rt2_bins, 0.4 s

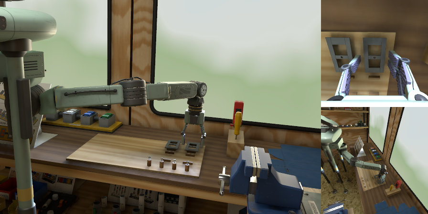R 790 -377 43, -1 0 -100, 33 -94 0, 72. Base. Camera -422 -911 529, 84 49 -24, 52 -86 4

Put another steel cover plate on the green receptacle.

0 128 128 123 128 128 128 153 128 128 128
